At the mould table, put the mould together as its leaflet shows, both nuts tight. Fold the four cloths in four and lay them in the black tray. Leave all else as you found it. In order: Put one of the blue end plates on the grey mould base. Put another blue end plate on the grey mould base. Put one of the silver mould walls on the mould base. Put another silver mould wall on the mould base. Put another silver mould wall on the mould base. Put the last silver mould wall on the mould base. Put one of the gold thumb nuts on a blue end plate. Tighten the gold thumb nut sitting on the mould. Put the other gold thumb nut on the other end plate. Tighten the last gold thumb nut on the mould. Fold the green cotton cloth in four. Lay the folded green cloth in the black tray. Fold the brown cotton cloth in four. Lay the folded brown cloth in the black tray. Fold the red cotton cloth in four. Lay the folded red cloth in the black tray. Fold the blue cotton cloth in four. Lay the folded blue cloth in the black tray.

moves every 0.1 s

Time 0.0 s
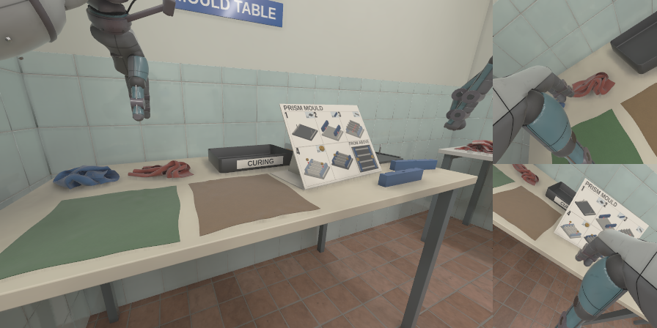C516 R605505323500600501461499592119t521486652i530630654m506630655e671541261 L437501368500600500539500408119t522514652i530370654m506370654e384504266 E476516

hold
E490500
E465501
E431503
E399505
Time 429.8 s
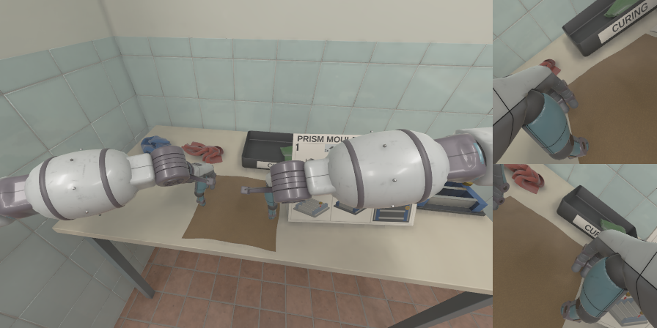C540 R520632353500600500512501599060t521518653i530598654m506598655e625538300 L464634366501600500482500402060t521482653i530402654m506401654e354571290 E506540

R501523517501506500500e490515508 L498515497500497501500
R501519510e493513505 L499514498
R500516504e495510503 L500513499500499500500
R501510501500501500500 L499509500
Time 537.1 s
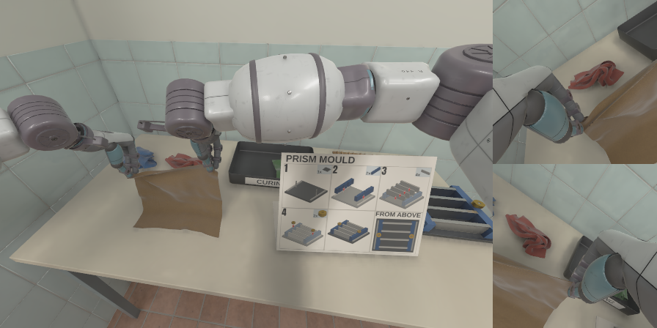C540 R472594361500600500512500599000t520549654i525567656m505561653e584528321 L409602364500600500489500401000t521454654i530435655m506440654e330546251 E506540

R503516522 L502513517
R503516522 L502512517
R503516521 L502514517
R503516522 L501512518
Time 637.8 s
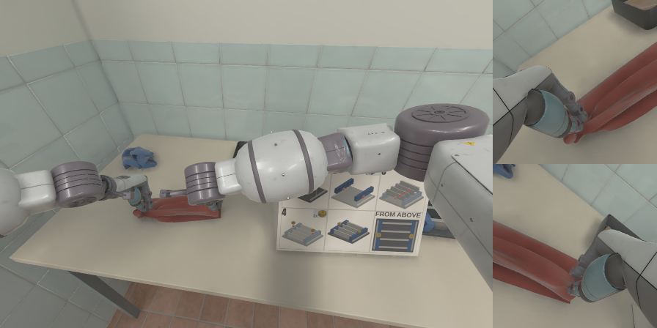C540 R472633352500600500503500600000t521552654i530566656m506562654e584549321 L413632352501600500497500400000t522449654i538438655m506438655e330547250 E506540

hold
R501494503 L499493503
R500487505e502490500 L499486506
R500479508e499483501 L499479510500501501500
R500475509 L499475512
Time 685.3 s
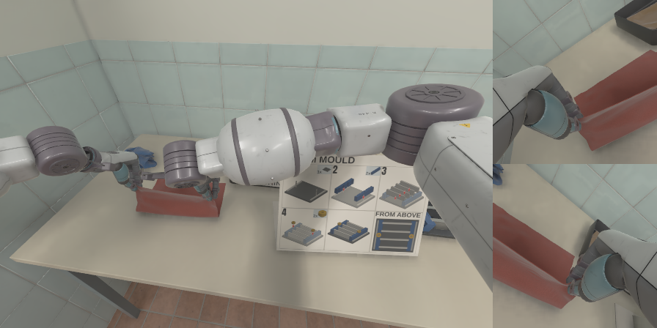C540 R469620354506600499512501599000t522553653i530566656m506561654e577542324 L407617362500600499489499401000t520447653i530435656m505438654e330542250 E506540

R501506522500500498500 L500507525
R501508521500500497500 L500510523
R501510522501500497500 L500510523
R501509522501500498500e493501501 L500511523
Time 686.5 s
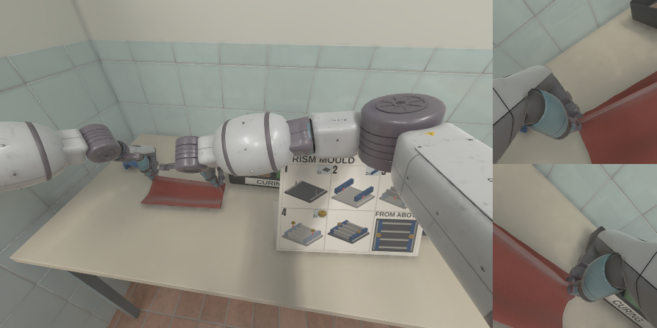C540 R470632379516599501512497599000t522553653i530567656m506561654e568547325 L408631389500600500488500401000t520447653i530435656m505438654e339542274 E506540

R502507512502499499500 L499509513e507499513
R502506510502500499500 L499507510
R501505507 L500505508
R501502504
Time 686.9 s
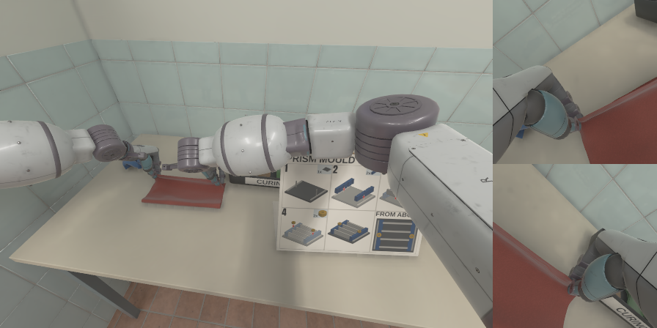C540 R471634383517598503511495599000t522553653i530567656m506561654e566547325 L408633393500600500488500401000t520447653i530435656m505438654e342541278 E506540

hold
hold
hold
hold
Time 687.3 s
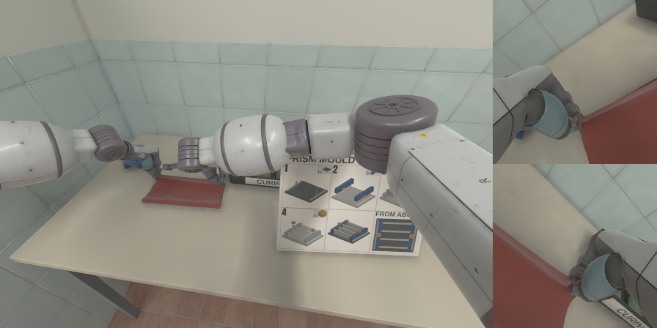C540 R471634384517598503511495599000t522553653i530567656m506561654e566547325 L408634394500600500489500401000t520447653i530435656m505438654e342541279 E506540

R501502502 L499502502
R502504504 L499504503
R502506505 L499507505
R503507505 L500507505500500501500
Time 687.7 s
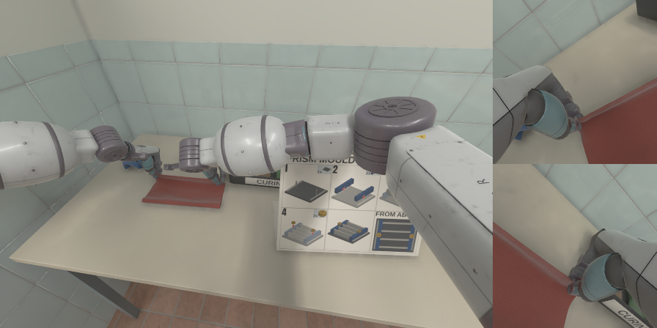C540 R471635385517598503511495599000t522553653i530567656m506561654e566548325 L408635395501600500488500401000t520447653i530435656m505438654e343542280 E506540

R502506505 L500507505
R503505505 L500506504
R502504505 L499505504
R502504503 L498504503
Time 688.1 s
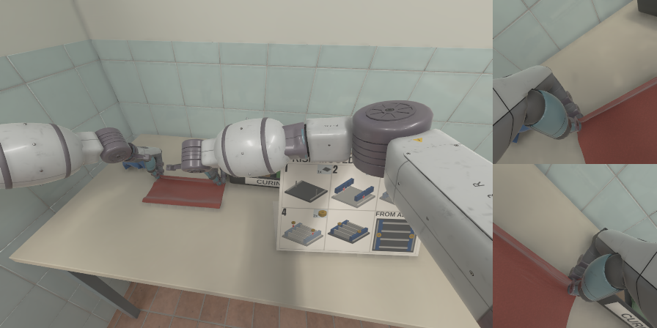C540 R472637387517598503511495599000t522553653i530567656m506561654e566550325 L409638397500600500488500401000t520447653i530435656m505438654e344542282 E506540

hold
hold
hold
R501499500t503527488
R501499501t502517493i499487495m501499498 L499499501t504484493i500510496m501500498
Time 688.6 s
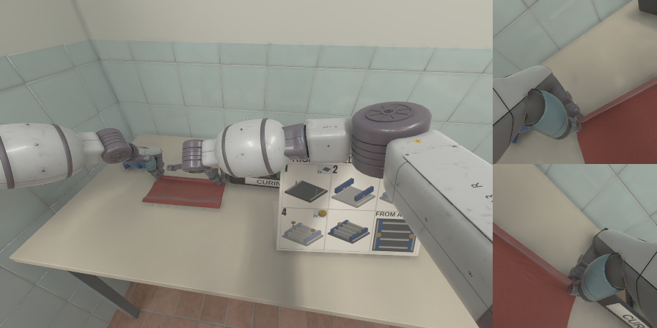C540 R471638387517598503511495599000t522553653i530567656m506561654e566550325 L409638397500600500488500401000t520447653i530435656m505438654e344543283 E506540

R501499502500500499500t500497498i499503498m500511500 L498499501t502504499i500496499m500489500
Rt499483500i499512499m500516501 L498499501t501517500i500486499m501488500
R501499501t500481500i499515500m500514500 Lt501519501i499484499m500485501
Rt500483501i500513500m500512501 L499499500t501517501i500486499m500488501
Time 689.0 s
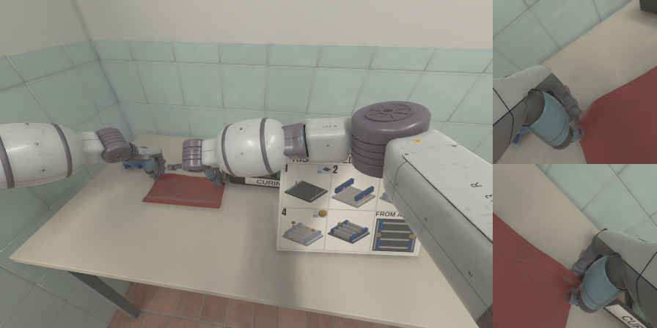C540 R472638388518598503511495599020t521538653i530579655m506577654e565550325 L408638398500600500489500401020t521463653i530421655m506423654e344543283 E506540

Rt500493500i500505499m500506500 L500499500t500506501i500494500m500493501
Rt500499500i500500499 Lt500501500i500499500
Li500501500
Lt500499500
Li500501500
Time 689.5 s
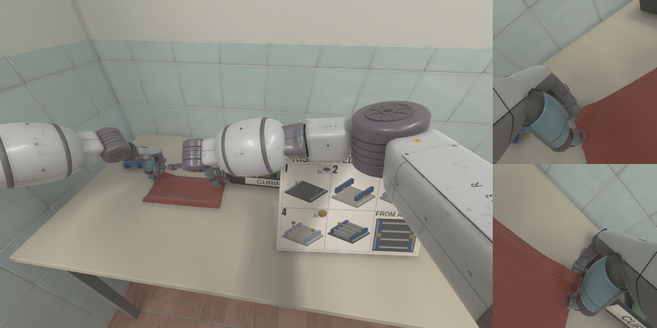C540 R472638388518598503511495599026t522534653i530581654m506581654e565550325 L408638398500600500488500401027t521466653i530418654m506419655e344543283 E506540

R500497501 L500497501
R501492503e500493500 L501493503
R501487505e501489500 L501487505
R501483507e501488500 L501483506
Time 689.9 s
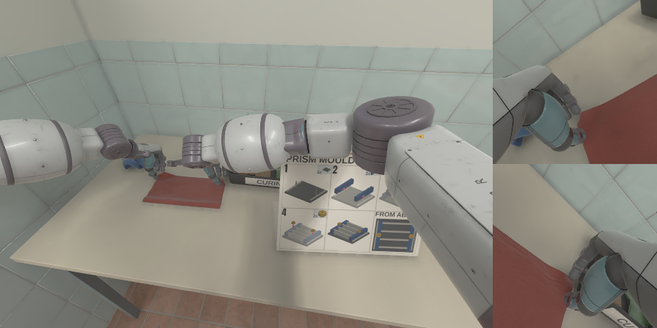C540 R472634390518598503511495599026t522534653i530581654m506581654e565548325 L408635399500600500489500401026t521466653i530419654m506419655e344542283 E506540

R501481505e503490500 L501481505
R500479503e503488500 L500479504
R500481501 L500480501
R500483500 L500482500
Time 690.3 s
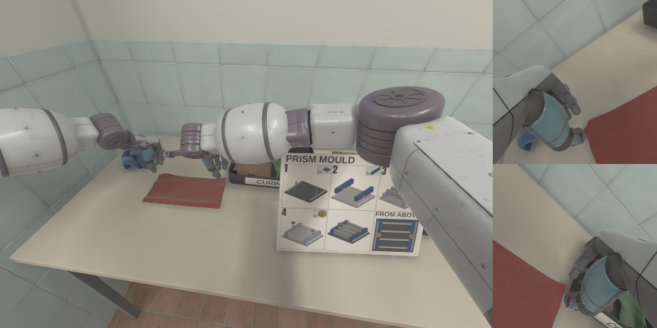C540 R472626391518598503511495599026t522534653i530581654m506581654e566543325 L408627401500600500488500401026t521466653i530419654m506419655e344540282 E506540

R500485500 L500486500
R500488500 L500489500
R500492501 L500492501
hold
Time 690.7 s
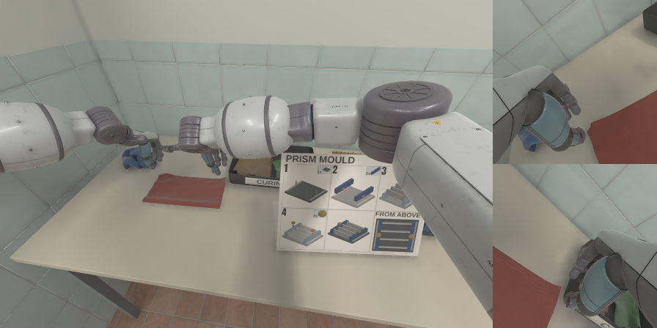C540 R472622391518598503511495599026t522534653i530581654m506581654e567541325 L408622401500600500488500401026t521466653i530419654m506419655e344538282 E506540

hold
hold
Lt500501500i500498501m500501499
Lt500511502i499486503m500510493
Lt500527502i496473502m501525471
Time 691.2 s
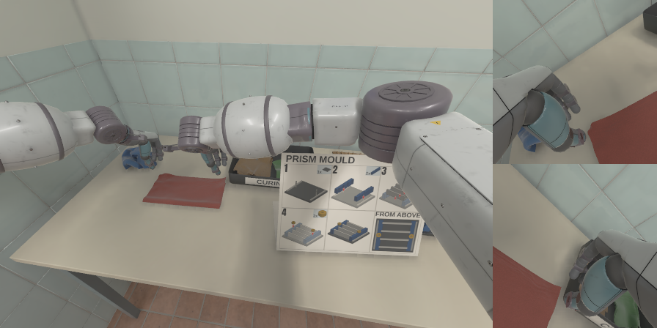C540 R472622391518598503511495599026t522534653i530581654m506581654e567541325 L408622401500600500488500401033t521471655i529410657m506425650e344538282 E506540

Lt500541500i494460499m502526451
Lt501534498i493466496m502515454
Lt500524496m501501470
Li498493497m501499487
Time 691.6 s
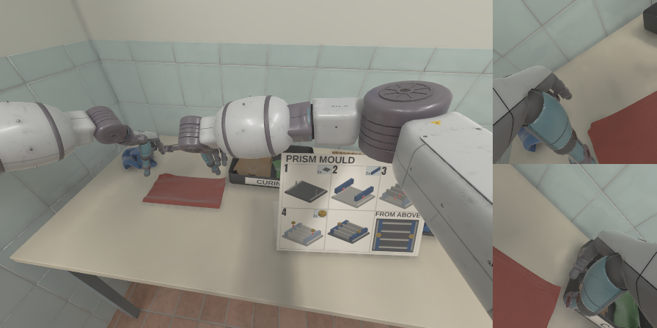C540 R472622391518598503511495599026t522534653i530581654m506581654e567541325 L408623401500600500488500401082t522511653i522372653m508445597e344538282 E506540

Lm500500494
Lm500501497
Li500499500
hold
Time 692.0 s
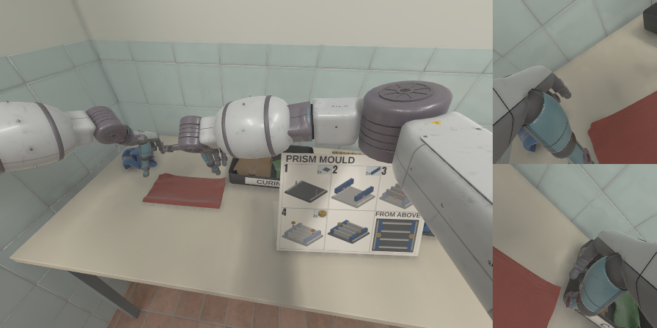C540 R472622391518598503511495599026t522534653i530581654m506581654e567541325 L408623401500600500488500401086t521514652i522370652m508446593e344538282 E506540

hold
R502497495500499501500 L502499498500504500500t500492501i499511502
R504493490500499502500 L504499496500508500500t500488502i499514502
R506488485500499503500e518491497 L507498494500512500500t500487501i500515501
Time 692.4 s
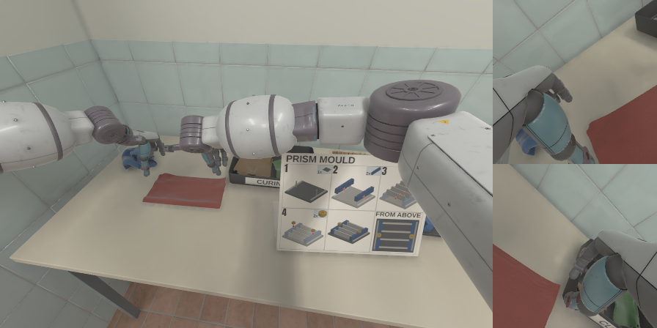C540 R473621388516599503510495599026t522534653i530581654m506581654e569541325 L409622400499600500482500402070t521505653i521382655m508446593e343538281 E506540

R507486481499499504500e520490496 L509498493500514499500t500488500i500512500e498496498
R508484479498498504500e524491495 L510497493500516499500t500490500i500511500
R509484478498498505500e526492494 L510497493500517499500t500490500i500511500
R509483478499498505500 L511498492500518500500t500490500i500505500
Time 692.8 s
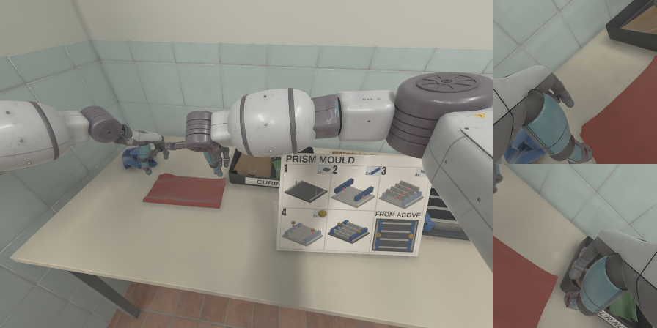C540 R476614380510599503508497600026t522534653i530581654m506581654e578537323 L413621397500600501460500408050t521492653i521397655m508446593e343537280 E506540

R509484477499498505500 L510498492500518500500t500496500i500504500
R509484477498498504500 L511498492499518500500t500497500
R509483478498498504500 L511498492499518499500t500501500
R509483478498498504500 L512498492499518499500t500496500i501505500m500500498
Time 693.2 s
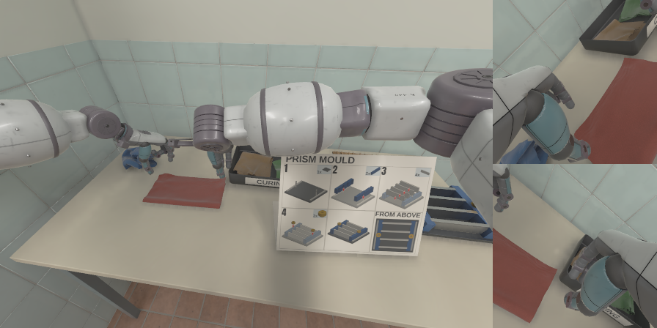C540 R479608371504600502505498600026t522534653i530581654m506581654e588535320 L418621393500600500438500422046t522488653i521399655m508446593e343538280 E506540

R510485477498497504500e524493491 L511500492500518499500t500499500i500501500m500499500
R512485476498497503500e525490490 L512500492500518500500m500499500
R515486476499496502500e525490489 L513504491499518500500t500499500i500498500m500500501
R516487476499495501500 L514504492499518500500
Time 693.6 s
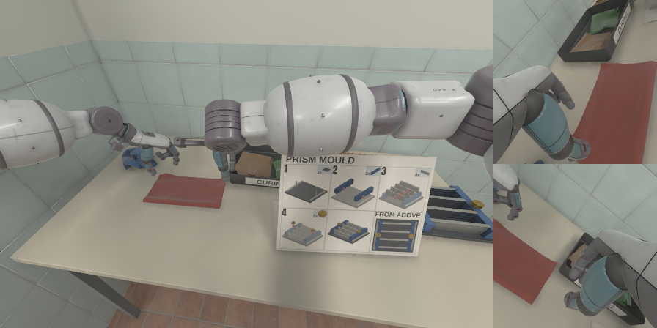C540 R484602361500600501500499600026t522534653i530581654m506581654e598532316 L423621390500600500420500440044t522486653i521400655m508445593e344540282 E506540

R518489476499495500500 L515506492499518499500i500499500
R518489475499495500500 L515506492500518500500
R518488475499495500500 L515507492500518500500e508504512
R517488475499495500500 L515506492499518500500e509503513
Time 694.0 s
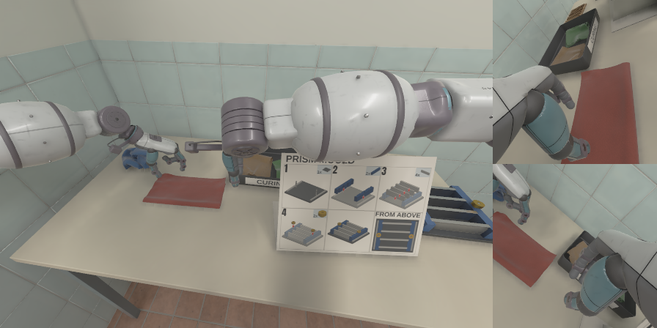C540 R492597351499600500493499600026t522534653i530581654m506581654e608530311 L429624387500600501408500462043t522486653i521399655m508446593e346543286 E506540

R518488476499495499500 L515506492499518500500e509504513
R518489476499495499500e523490485 L515506492499518500500e510506514
R518489476500495500500e524490483 L514507492499518500500e510506513
R518487476500495500500 L515505493500518500500e511505514
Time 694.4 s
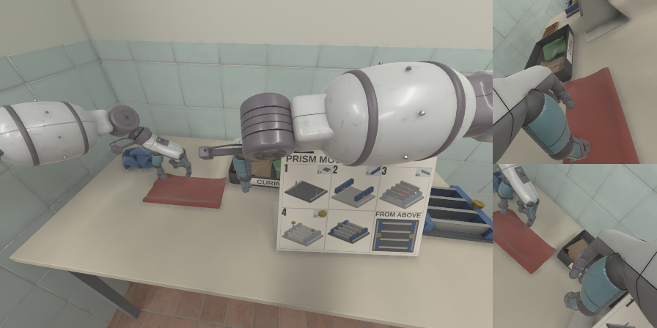C540 R499592341500600501486499599026t522534653i530581654m506581654e618526305 L435626383500600500401500486043t522486653i521399655m508446593e350544291 E506540

R519488476499494500500 L514506492500518500500e511505514
R522484480499493500500 L512507493499515500500
R526479485499491500500 L509508495499511500500
R532474491499490500500 L506509497499506500500
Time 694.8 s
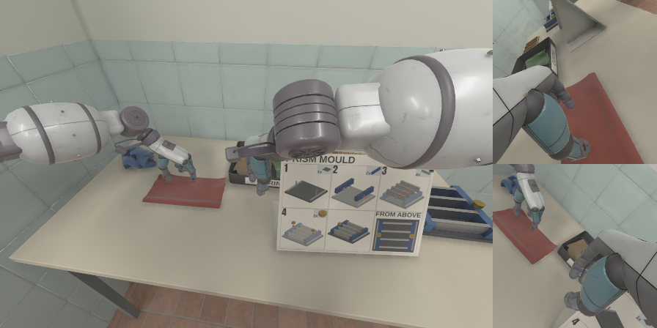C540 R508585333500600501475499597026t522534653i530581654m506581654e629523295 L439628381500600500400500505043t522486653i521399655m508446593e354546295 E506540

R535471495499489500500e541490458 L503510498500504500500
R537468497500488500500e539490455 L502509499
R536468497499487500500e536495456 L501509499500502500500
R534471498499488501500e532500459 L501510499500502500500
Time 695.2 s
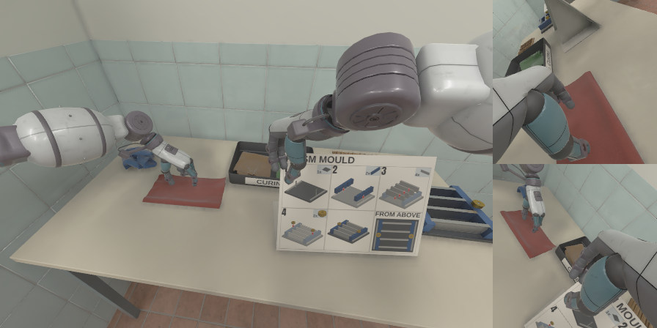C540 R523573332500600500459500591026t522534653i530581654m506581654e644520278 L440633380500600500400500509043t522486653i521399655m508446593e355548297 E506540

R532472499499489501500e526499462 L501509500500502500500e502502502
R528477499500491500500e521499467 L501508500500502500500e502503502
R523481499500492500500e516501474 L501508498
R518483499499494500500 L501504500500501500500
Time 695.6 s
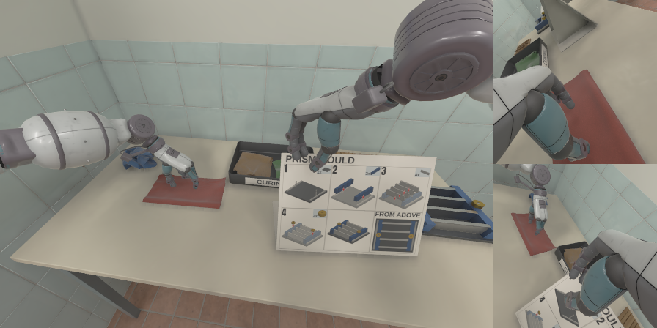C540 R533564331500600501448499585026t522534653i530581654m506581654e653521264 L440636380500600500401500511043t522486653i521399655m508446593e356550298 E506540

R514488500499495500500 L501504500
R508494500
hold
hold
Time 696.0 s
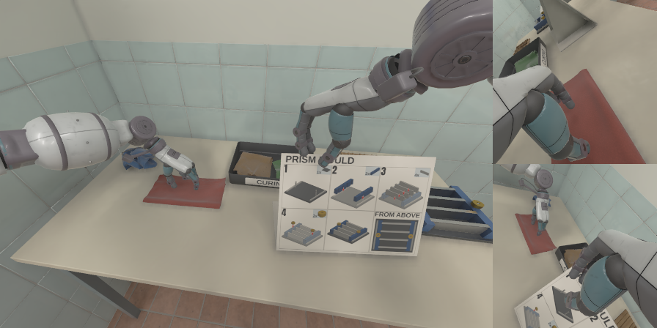C540 R536562331500600500445500584026t522534653i530581654m506581654e655521261 L441637380500600500401500511043t522486653i521399655m508446593e357550298 E506540

hold
L500502500
L500505500
L500508500
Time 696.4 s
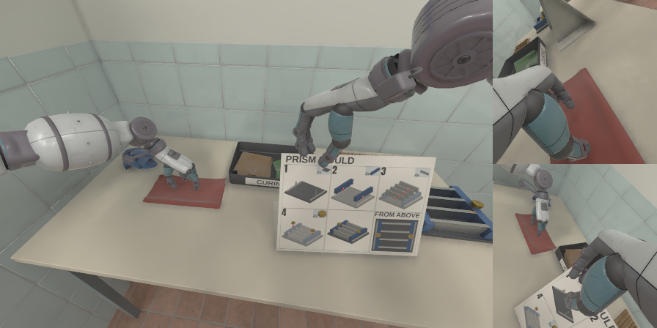C540 R536562331500600500445500584026t522534653i530581654m506581654e655521261 L440638380500600500401500511043t522486653i521399655m508446593e357551299 E506540

L500508500
L500508500
L500507499
L500506499
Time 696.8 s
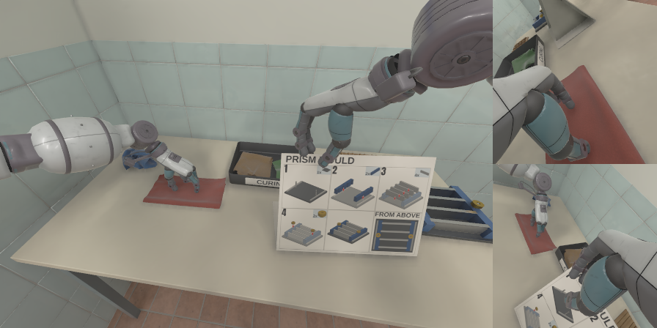C540 R536562331500600500445500584026t522534653i530581654m506581654e655521261 L441641380500600500401500511043t522486653i521399655m508446593e357552299 E506540

L500505500
hold
hold
Lt500499500
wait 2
Lt500496500i500504500
Lt500495500i500505500
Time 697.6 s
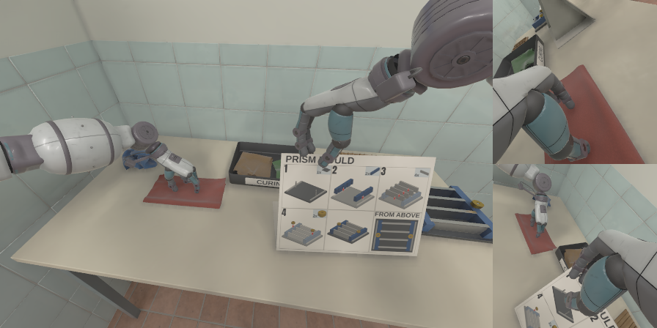C540 R536562331500600500445500584026t522534653i530581654m506581654e655521261 L441642380500600500401500511043t522486653i521399655m508446593e357553299 E506540

hold
Lt500496500i500505500
Lt500496500i500505500
Lt500496500
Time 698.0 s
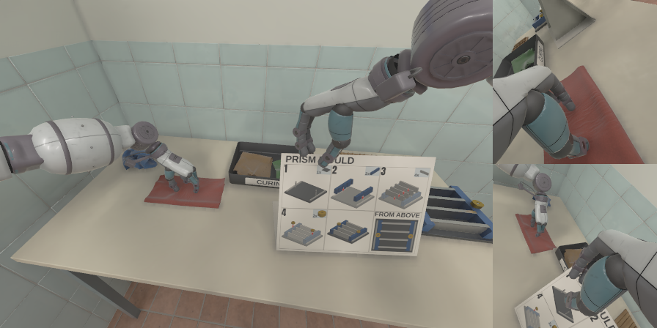C540 R536562331500600500445500584026t522534653i530581654m506581654e655521261 L441642380500600500401500511036t521481653i521404655m508446593e357553299 E506540

Lt500496500i501505500
Lt500496500i501505500
Lt500496500i501505500
Lt500495500i500505500
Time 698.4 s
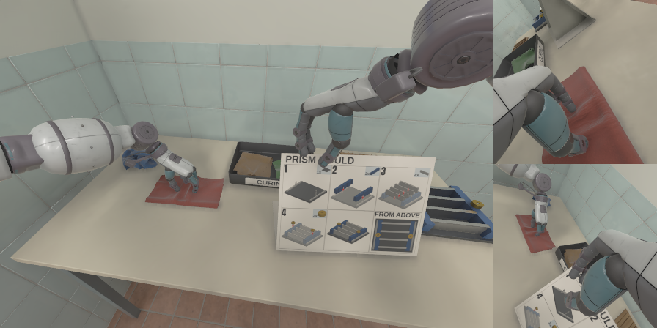C540 R536562331500600500445500584026t522534653i530581654m506581654e655521261 L441642380500600500401500511031t521478653i522408655m508446593e357553299 E506540

Li500505500
Lt500495500i500505500
Lt500495500i500505500
Lt500495500i500505500
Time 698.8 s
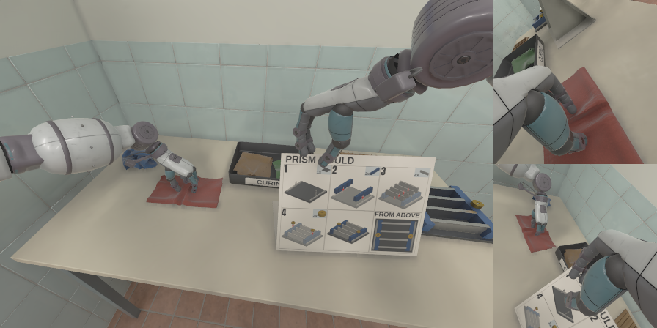C540 R536562331500600500445500584026t522534653i530581654m506581654e655521261 L441642380500600500401500511024t521473654i522413655m508446593e357553299 E506540

Lt500495500i501505500
Lt500495500i501506500
Lt500494500i501506500
Lt500494500i500506500
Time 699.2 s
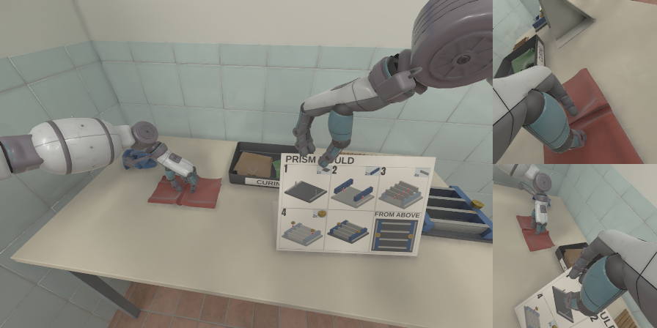C540 R536562331500600500445500584026t522534653i530581654m506581654e655521261 L441641380500600500401500511016t521468654i523418655m508446593e357553299 E506540

Lt500494500i500506500
Lt500494500i500506500
Lt500494500i501507500
Lt500493499i501507499
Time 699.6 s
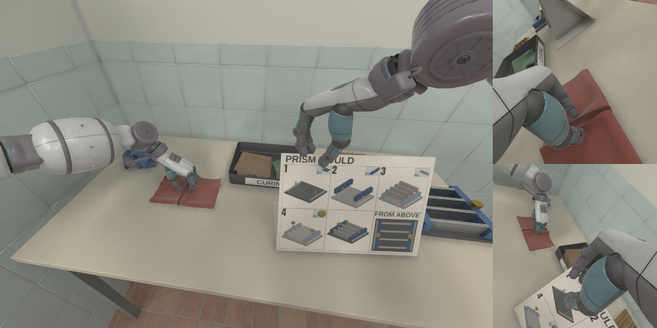C540 R536562331500600500445500584026t522534653i530581654m506581654e655521261 L441641380500600500401500511008t521463654i523423656m508446593e357553299 E506540

Lt501493499i501504499
Lt501493499
hold
Lt501496500
Lt501496500
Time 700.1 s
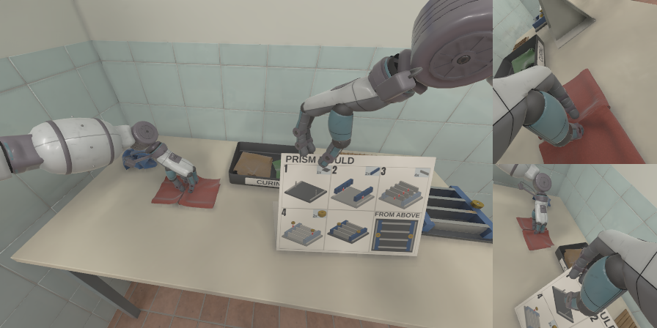C540 R536562331500600500445500584026t522534653i530581654m506581654e655521261 L441641380500600500401500511001t521457653i524425655m508446593e357553299 E506540

L500503500t501495500
Lt501497500
Lt501490497i501510497m500500498
Lt502480493i503520493m500501496
Lt504472489i505528489
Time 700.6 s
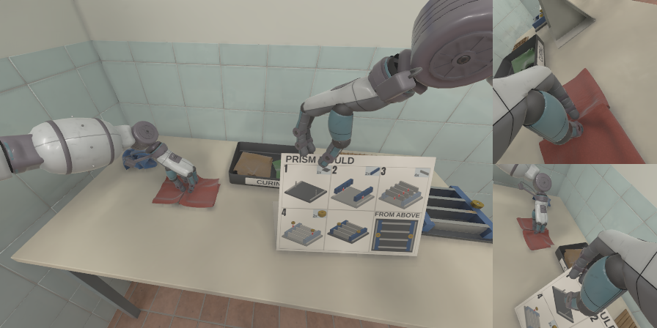C540 R536562331500600500445500584026t522534653i530581654m506581654e655521261 L441641380500600500401500511000t521453653i524428654m508446591e357553299 E506540

Lt504475490m500500496
Li503523490m500500496
Lm500500496
Lm500500496
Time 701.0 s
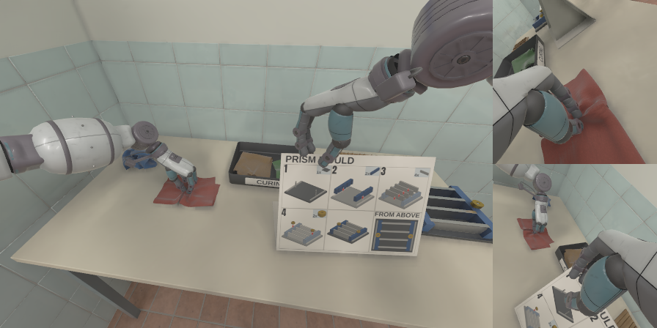C540 R536562331500600500445500584026t522534653i530581654m506581654e655521261 L441641380500600500401500511000t523450652i529430654m508446586e357553299 E506540

Li500523490m500500496
Lm500500496
Lm500500496
Lt504478491m500499497
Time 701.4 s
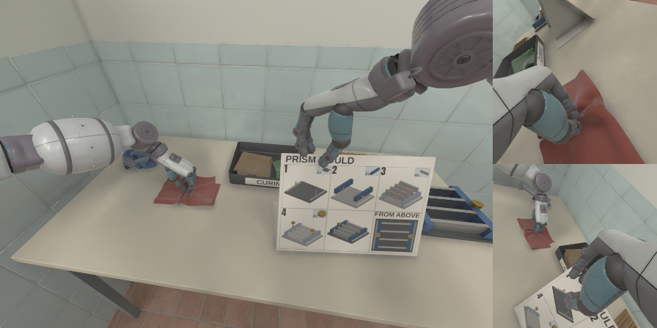C540 R536562331500600500445500584026t522534653i530581654m506581654e655521261 L441642380500600500401500511000t520450652i525430654m508446581e357553299 E506540

hold
Lm500498499
hold
L499502500
L499497501
L499491501
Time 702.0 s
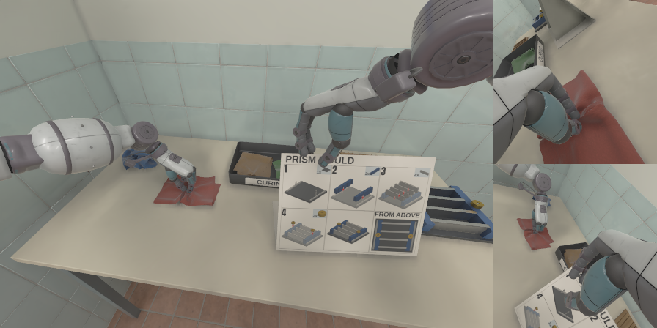C540 R536562331500600500445500584026t522534653i530581654m506581654e655521261 L441641380500600500401500511000t520450652i525430654m508444579e357552299 E506540

R500500500 L500484501
L500478500
L501475500e498488500
L501474501
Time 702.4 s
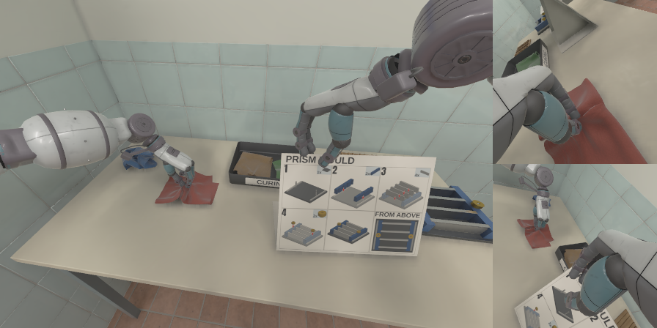C540 R536562331500600500445500584026t522534653i530581654m506581654e655521261 L441633380500600500401500511000t520450652i525430654m508444579e356549298 E506540

L500475502
L500476502
L500480501
L500483500
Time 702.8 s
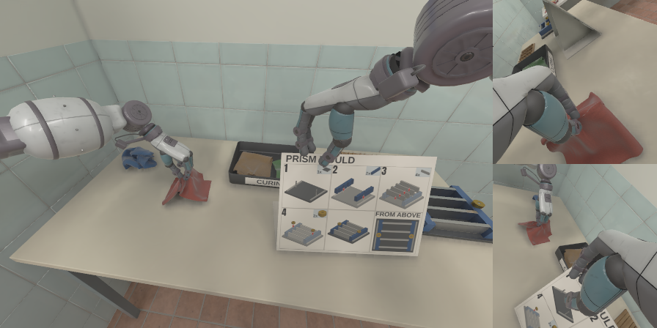C540 R536561331500600500445500584026t522534653i530581654m506581654e655521261 L441623381500600500401500511000t520450652i525430654m508444579e355545297 E506540

L500486500
L500490500
L500494501
hold
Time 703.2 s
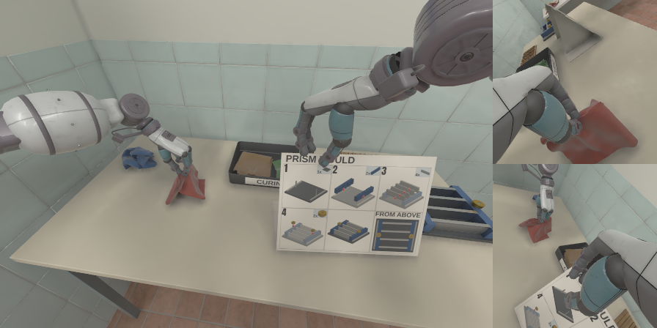C540 R536561331500600500445500584026t522534653i530581654m506581654e655521261 L441619381500600500401500511000t520450652i525430654m508444579e355544297 E506540

hold
hold
hold
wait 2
L501493501e500494500
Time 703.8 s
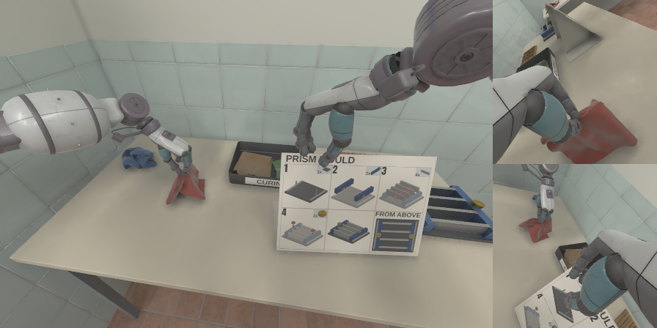C540 R536561331500600500445500584026t522534653i530581654m506581654e655521261 L441619381500600500401500511000t520450652i525430654m508444579e355544297 E506540

L501486503e501491501
L502477506e504490505
L503475508e505492506
L506474513e508491509
